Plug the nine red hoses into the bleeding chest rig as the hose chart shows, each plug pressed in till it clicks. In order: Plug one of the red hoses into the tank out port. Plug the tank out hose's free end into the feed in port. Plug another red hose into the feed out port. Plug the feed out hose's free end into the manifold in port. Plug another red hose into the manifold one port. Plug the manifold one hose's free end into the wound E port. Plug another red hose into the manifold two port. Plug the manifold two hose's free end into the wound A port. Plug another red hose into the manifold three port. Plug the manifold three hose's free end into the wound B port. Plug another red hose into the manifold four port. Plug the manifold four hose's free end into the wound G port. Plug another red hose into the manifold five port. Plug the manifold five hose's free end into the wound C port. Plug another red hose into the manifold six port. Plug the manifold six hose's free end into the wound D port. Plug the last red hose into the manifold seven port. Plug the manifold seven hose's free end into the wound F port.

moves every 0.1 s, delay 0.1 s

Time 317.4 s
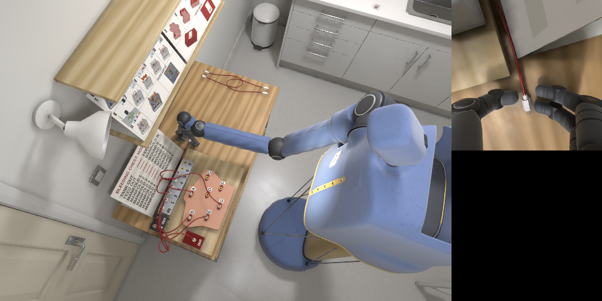C568 R439903428497600496424501565026t500475659i515523660m485523660e565853395

R501504499
R501504498
R501504498
R501498499m500501501
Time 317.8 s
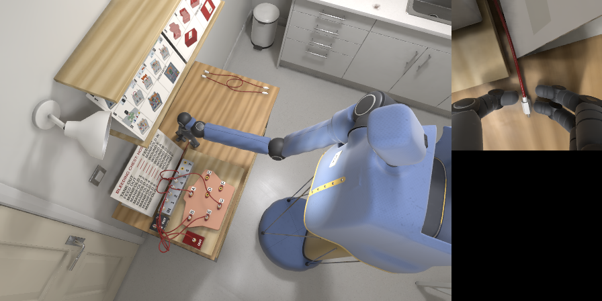C568 R439905428497600496424500565026t500475659i515523660m485523659e565853394

hold
hold
hold
hold
hold
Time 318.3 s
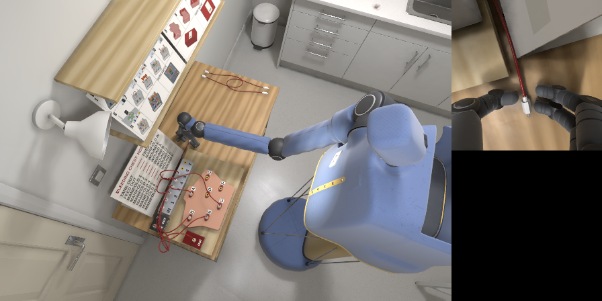C568 R439905428497600496424500565026t500475659i515523660m485523660e565853395

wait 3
Rt500505499i500495500m500495500
Rt500505500
Rt500505500i500495500m500495500
Rt500503500i500495500m500495500
Rt500503500i500495500m500495500
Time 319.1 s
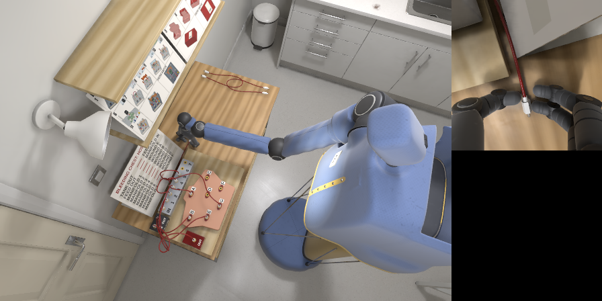C568 R439905428497600496424501565017t500480659i515519660m485519660e565853395

Rt500503500i500495500m500495500
Rt500501500i500495500m500495500
Rt500498500i500495500m500501500
Ri500495500m500501500
